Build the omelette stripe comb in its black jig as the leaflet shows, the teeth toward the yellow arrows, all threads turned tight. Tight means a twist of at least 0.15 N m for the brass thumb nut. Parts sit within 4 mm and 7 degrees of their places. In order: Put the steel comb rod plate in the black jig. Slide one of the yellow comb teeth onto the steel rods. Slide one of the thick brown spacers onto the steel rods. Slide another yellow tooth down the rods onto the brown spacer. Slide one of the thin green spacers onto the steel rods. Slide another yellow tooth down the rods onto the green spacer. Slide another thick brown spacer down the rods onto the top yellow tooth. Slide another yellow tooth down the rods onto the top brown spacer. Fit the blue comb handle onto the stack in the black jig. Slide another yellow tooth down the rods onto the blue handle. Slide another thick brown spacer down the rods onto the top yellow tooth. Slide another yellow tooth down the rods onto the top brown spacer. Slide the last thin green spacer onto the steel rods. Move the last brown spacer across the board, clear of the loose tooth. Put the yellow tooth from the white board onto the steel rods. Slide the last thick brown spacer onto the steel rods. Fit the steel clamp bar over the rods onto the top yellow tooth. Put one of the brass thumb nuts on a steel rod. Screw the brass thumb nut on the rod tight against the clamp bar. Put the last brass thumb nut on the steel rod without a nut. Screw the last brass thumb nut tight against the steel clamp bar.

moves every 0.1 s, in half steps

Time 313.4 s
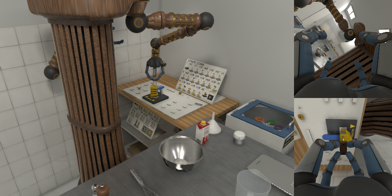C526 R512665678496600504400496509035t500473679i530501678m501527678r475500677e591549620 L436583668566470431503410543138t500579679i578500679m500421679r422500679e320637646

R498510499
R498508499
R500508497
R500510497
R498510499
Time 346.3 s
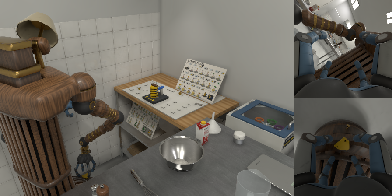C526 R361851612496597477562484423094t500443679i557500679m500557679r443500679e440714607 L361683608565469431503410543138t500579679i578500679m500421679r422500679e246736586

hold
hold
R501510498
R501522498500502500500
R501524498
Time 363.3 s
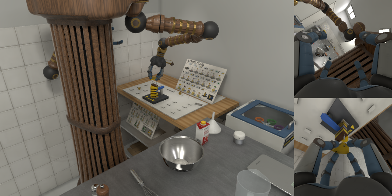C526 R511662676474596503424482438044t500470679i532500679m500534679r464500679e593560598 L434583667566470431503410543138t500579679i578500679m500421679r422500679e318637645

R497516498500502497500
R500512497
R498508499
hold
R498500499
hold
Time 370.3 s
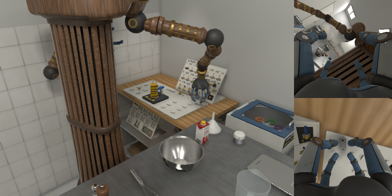C526 R599700648500600499401500484051t500465679i535500679m500535679r464500679e591565566 L435583667566470431503410543138t500579679i578500679m500421679r422500679e319637645

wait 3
R497496500
hold
hold
R497498500
hold
R497500500
R497512500
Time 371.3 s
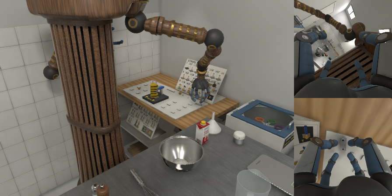C526 R599700648500600499401500484051t500465679i535500679m500535679r464500679e591565566 L435583667566470431503410543138t500579679i578500679m500421679r422500679e319637645

R496524502501498498500
R496528502
R497526500t500502500i497500500m500498500r502500500
R498518499t500505500i494500500m500495500r504500500
R496508499t500505500r504500500
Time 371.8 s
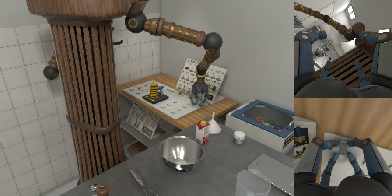C526 R599707648500600500401500483045t500468679i532500679m500533679r466500679e590571568 L435583667566470431503410543138t500579679i578500679m500421679r422500679e319637645

R497502500t500505500i494500499m500495500r505500500
R497500500t500505500i494500499m500495500r505500500
Rt500505500i498500499m500495500r505500500
Rt500505500m500495500r505500500
Rt500500499m500498500r505500500
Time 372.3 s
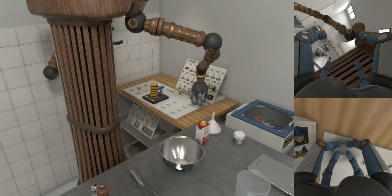C526 R599707648500600500401500483035t500474679i529500679m501528680r473500679e590571568 L435583667566470431503410543138t500579679i578500679m500421679r422500679e319637645

Rm499499499r505500500
Rt500504499i496500499m499495498r503500499
Rt500507498i492500497m499490496r507500496
R498500499500500500500t500507498
hold
Rt500504498i493499497m498492496r506502497
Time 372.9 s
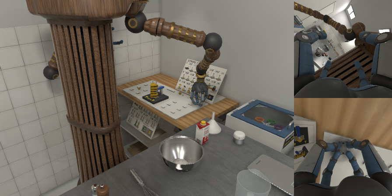C526 R599707648500600500401500483028t500478678i526501678m502525678r476498678e590571568 L435583667566470431503410543138t500579679i578500679m500421679r422500679e319637645

Rt500504498i492498496m498491496r507502496
Rt500505498i491498496m498490495r508502496
Rt500506497i490498495m498489494r509502495
R498498499t500507497i489498495m498488494r510502495
R498496499
R498492499t500505498i492497496m497491496r508502496
R497488498
R497484498
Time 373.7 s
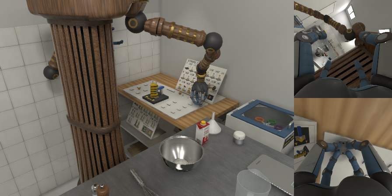C526 R599706648500600500401500483024t500479678i524504677m504523677r477496677e590570567 L435583667566470431503410543138t500579679i578500679m500421679r422500679e319637645

R497482500
R497482500
R498482499t500506497i491496496m496491496r509504496
R498488499i491496495m496490495r509504495
hold
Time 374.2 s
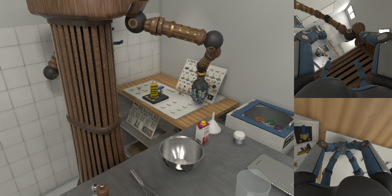C526 R599702648500600500401500483024t500479678i524504677m504523677r477496677e591568566 L435583667566470431503410543138t500579679i578500679m500421679r422500679e319637645

hold
R496480499e505480504
R490460503e506472499
R470450509500502500500e505470497
R446450516500504500500
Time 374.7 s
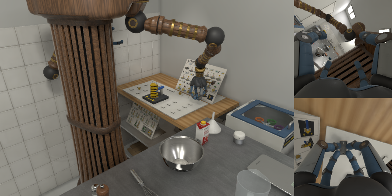C526 R595694650500600500401500484024t500479678i524504677m504522677r478496677e592563566 L435583667566470431503410543138t500579679i578500679m500421679r422500679e319637645

R426454523500506500500
R414458529500506500500
R408458532499506502500
R407458531499508502500e505496532
R407460531500508500500e506496535
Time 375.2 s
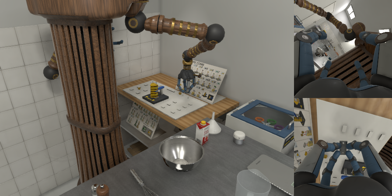C526 R571683658501600500400501491024t500479678i524504677m504522677r478496677e593560570 L435583667566470431503410543138t500579679i578500679m500421679r422500679e319637645

R407458531502506501500e503502538
R405458530500506503500e503504541
R407460528499508502500
R408458530499508502500
R410458531499506502500
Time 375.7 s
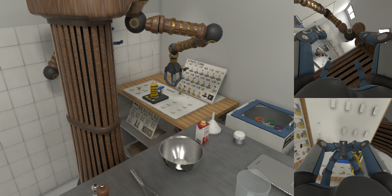C526 R546671667500600500400500498023t500479678i523505676m504522677r478495677e594561582 L435583667566470431503410543138t500579679i578500679m500421679r422500679e319637645

R408460532500506500500
R407460531500506500500
R405462530499506502500
R408464530499508502500e488516580
R415472527502506501500e485514577
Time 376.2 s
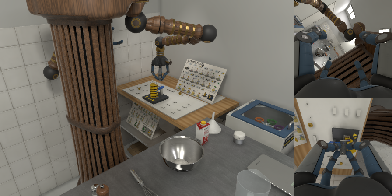C526 R521661675500600500400500505023t500479678i523505676m504522677r478495677e592565601 L435583667566470431503410543138t500579679i578500679m500421679r422500679e319637645

R427484522502504501500
R452498513500504500500
R474510507
R489514501
R497508498
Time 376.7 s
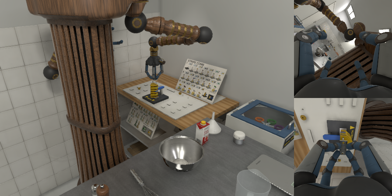C526 R512662679500600500400500507023t500479678i523505676m504522677r478495677e589569613 L435583667566470431503410543138t500579679i578500679m500421679r422500679e319637645

R500502497
hold
hold
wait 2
R501500498
hold
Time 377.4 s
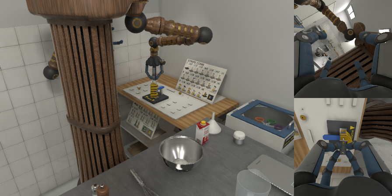C526 R512663679500600500400500507023t500479678i523505676m504522677r478495677e589570612 L435583667566470431503410543138t500579679i578500679m500421679r422500679e319637645

hold
R500498497
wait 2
R498502499
R497506500
R497508500
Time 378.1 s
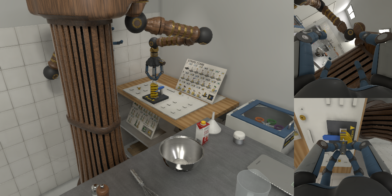C526 R512664679500600500400500507023t500479678i523505676m504522677r478495677e588570612 L435583667566470431503410543138t500579679i578500679m500421679r422500679e319637645

R498508499
R498508499
R498508499
R497508498
R498508496
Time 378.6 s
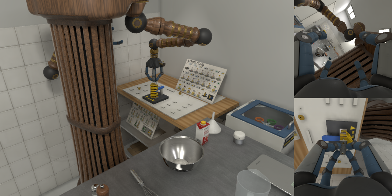C526 R512667679500600500400500507023t500479678i523505676m504522677r478495677e588572613 L435583667566470431503410543138t500579679i578500679m500421679r422500679e319637645

R500508497
R498506499
R498506499
R498508499
R498506499
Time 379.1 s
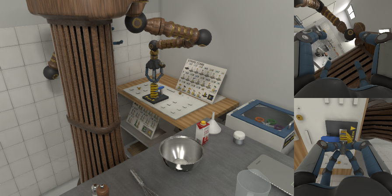C526 R512669679500600500400500507023t500479678i523505676m504522677r478495677e588573613 L435583667566470431503410543138t500579679i578500679m500421679r422500679e319637645

hold
R500500497
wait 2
R498508499
R498518499i492496497r509504496
R498516499499500502500t500501498i496496498m496496497r504504498
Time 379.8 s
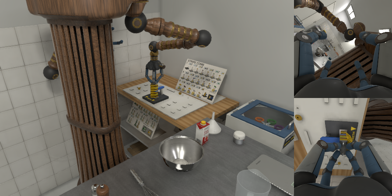C526 R512671679500600500400500507023t500479678i523505676m504522677r478495677e587575613 L435583667566470431503410543138t500579679i578500679m500421679r422500679e319637645

R498508499t500493500i505496501m496506500r494504501
R498504499t500487501i511496502m496513502r488504502
Rt500486502i513496502m496514502r486504502
Rt500492501i509498502m499510502r490502502
Ri504499501m500504501r496501501
